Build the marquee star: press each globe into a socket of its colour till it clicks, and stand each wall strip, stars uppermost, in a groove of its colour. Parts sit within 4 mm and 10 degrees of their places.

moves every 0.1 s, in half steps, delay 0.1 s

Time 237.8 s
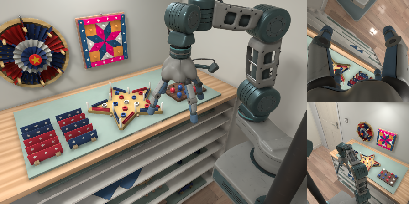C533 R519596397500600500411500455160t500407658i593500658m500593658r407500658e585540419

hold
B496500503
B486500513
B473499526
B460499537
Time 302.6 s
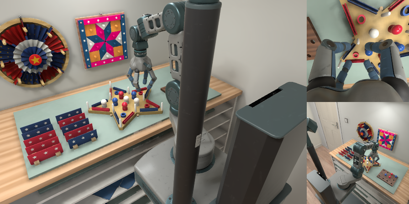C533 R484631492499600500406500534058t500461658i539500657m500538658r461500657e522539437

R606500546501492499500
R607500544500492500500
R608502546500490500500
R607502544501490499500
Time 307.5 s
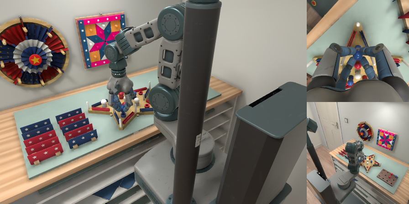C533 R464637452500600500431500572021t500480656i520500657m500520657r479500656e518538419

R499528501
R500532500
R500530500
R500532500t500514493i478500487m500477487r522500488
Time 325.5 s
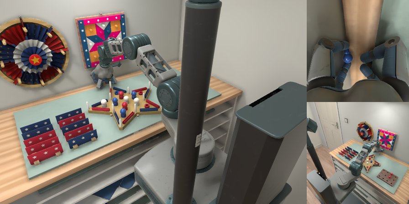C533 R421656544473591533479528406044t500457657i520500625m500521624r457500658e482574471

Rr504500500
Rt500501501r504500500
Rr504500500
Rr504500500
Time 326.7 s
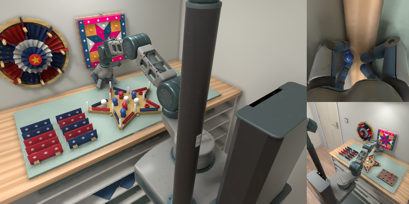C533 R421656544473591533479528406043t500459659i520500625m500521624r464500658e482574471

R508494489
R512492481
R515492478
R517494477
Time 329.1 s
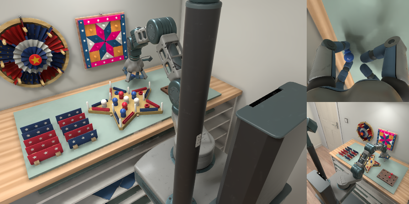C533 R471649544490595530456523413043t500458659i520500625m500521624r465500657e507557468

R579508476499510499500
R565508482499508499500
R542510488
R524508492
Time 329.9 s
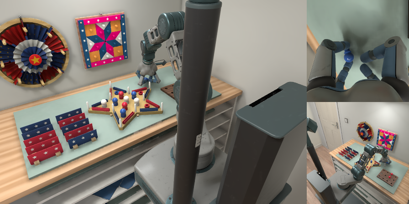C533 R489652539493595530450522417043t500458659i520500625m500521624r466500657e518552464

Rt500494500r497500500
Rt500493500
Rt500493500
Rt500493500r496500500
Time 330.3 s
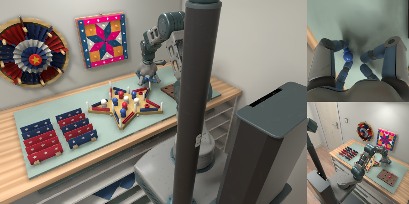C533 R489652539493595530450522417049t500453659i520500625m500521624r465500657e518552464

Rt500493500r495500501
Rt500494500r495500501
Rt500496499r494500501
Rr495500501
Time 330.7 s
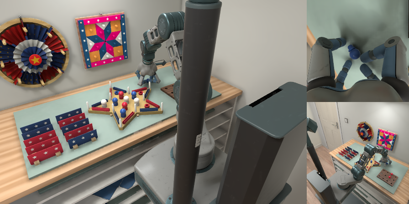C533 R488653539493595530450522416057t500445659i520500625m500521624r460500658e518552465

Rt500500499r496500500
Rt500501499r496500500
Rt500502499
Rr496500500
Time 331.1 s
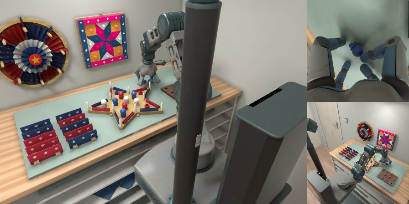C533 R488653539493595530450522416057t500444658i520500625m500521624r456500658e518552465

Rt500501500r496500500
Rr496500500
R500496500r494500500
R500486500
R499470501496506502500
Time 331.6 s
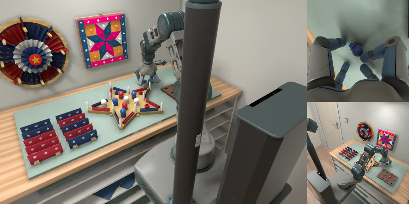C533 R488652539493595530450522416056t500446658i520500625m500521624r449500658e518552464

R499452504487520499500
R496440513482530499500
R492434517477532500500
R493438521477534500500
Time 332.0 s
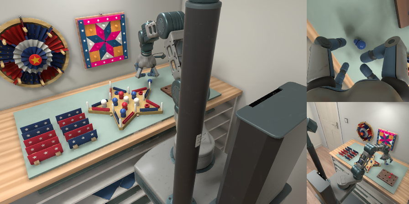C533 R488643540496597523440516422056t500446658i520500625m500521624r447500658e517551464

R492446523477534500500
R490462519479532499500
R495476514479532499500
R497488509483526500500
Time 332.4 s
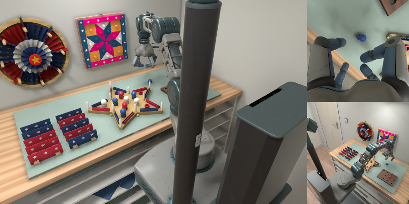C533 R486631544500600506421504439056t500446658i520500625m500521624r447500658e512558472

R499496504
R500500500497502500500
R500500500
hold
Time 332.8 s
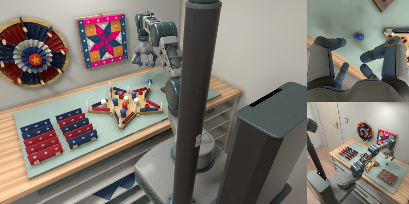C533 R486630545500600500416500446056t500446658i520500625m500521624r447500658e510564477

hold
Ri501500501r499500500
Rt500494501i511500514m500506511r489500501
Rt500482503i543500531m500528529r467500500
Rt500471502i579500525m500556534r442500489
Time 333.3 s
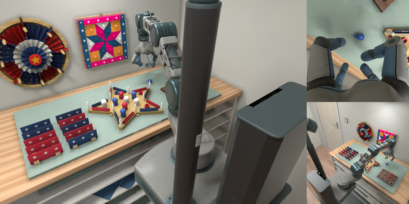C533 R486630545500600500416500446062t500443658i525500632m500523630r442500659e510564477

Rt500471500i587500504m500565522r444500482
Rt500482498i566500486r466500486
Rt500488497i534500483r484500489
Rt500494498i515500489m500510498r491500493
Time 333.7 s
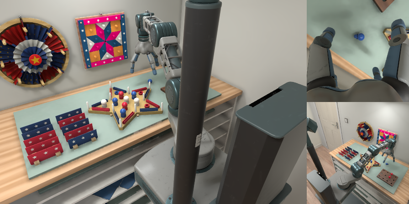C533 R486630545500600500416500446157t500411659i615500646m500587659r385500645e510564477

Rr492500493
R501500499500502500500t500505499m500496499
R506500497500510500500t500512500m500489500
R510498496500518500500t500512500r499500499
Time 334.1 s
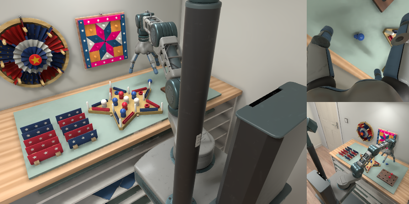C533 R486630545500600500416500446160t500408658i624500639m500592658r377500639e510564477

R511498494500522500500t500512500m500490499
R513500493500524500500t500511500m500490500
R513500493500524500500t500511500m500489500
R513500493500524500500t500511500m500489500
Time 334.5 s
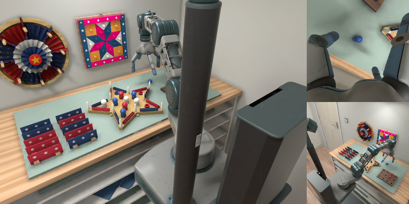C533 R489630543500600500408500462132t500426658i624500638m500577658r376500638e511561476

R511502494500524500500t500511500m500489500
R511504494500524500500t500511500m500489500
R511506494500524500500t500511500m500489500
R510508493500524500500t500512500m500489500
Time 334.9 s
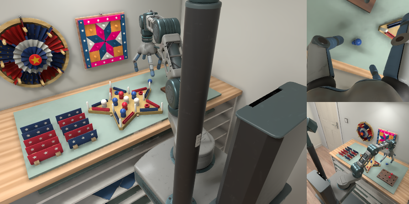C533 R491631542500600500402500479106t500440658i624500638m500564658r376500638e513559474

R507510496500524500500t500512500m500489500
R506510497500524500500t500512500m500489500
R506512497500524500500t500512500m500488500
R504512496500524500500t500513500m500488500
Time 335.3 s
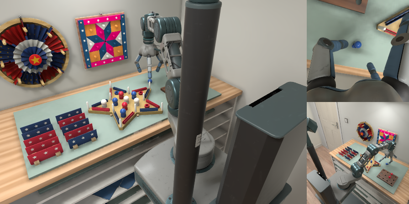C533 R493633541500600500400500497078t500455658i624500638m500552658r376500638e514558473

R503514497500522500500t500513500m500487500
R501514499500522500500t500512500m500487500
R501516499500518500500t500506500m500487500
R501516499500514500500t500503499m500495499
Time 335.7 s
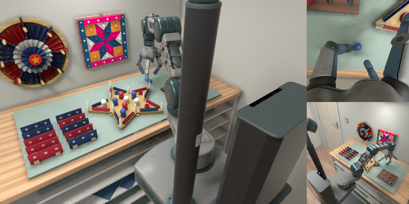C533 R493636541500600500401500514048t500470658i624500638m500537658r376500638e513558473

R503512500t500511496i498500502m500485495r503500503
Rt500503499i500500499m500495498r500500501
R500500500t500509496i498500502m500484494r503500503
Rt500495502i501500499m500502502r498500499
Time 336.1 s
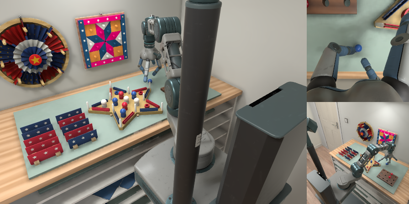C533 R494638541500600500402500518030t500477656i623500639m500526655r377500639e513558473

Rt500503499i499500501m500494498r501500501
R500510500t500494503i501500499m500506504r498500498
R500528500
R500540500
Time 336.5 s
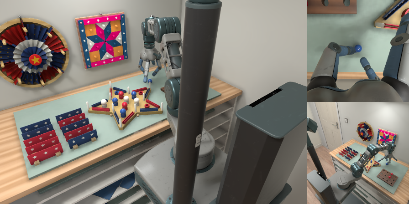C533 R493638541500600500402500518026t500477656i623500639m500522655r377500639e513558473

R500540500m500503501
R501534499
R500526500
R500516500
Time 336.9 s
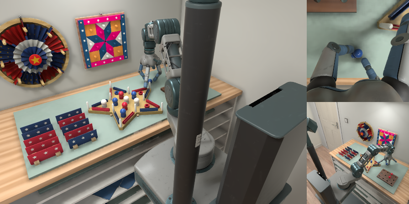C533 R493647541500600500402500518035t500473658i624500639m500527658r376500638e513560475

hold
hold
hold
R500500500t500512500m500488500
Rt500503499m500495498r501500501
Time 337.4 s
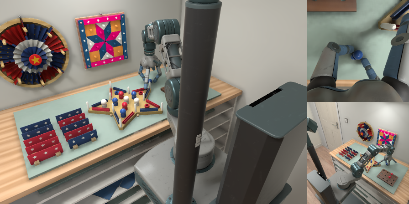C533 R493649541500600500402500518036t500473658i624500639m500527658r376500638e513560475

Rt500504500m500496500r500500501
Rt500503499m500497499
Rt500507498i498500502m500493498r504500504
Ri495500504r505500505
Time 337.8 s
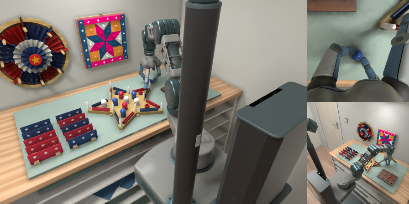C533 R493649541500600500402500518025t500479658i624500639m500522658r376500638e513560475

Rt500504498i494500505m500492497r506500505
Ri494500505r505500504
Ri493500505r504500503
Ri493500505m500493497r505500504
Ri493500505r506500504
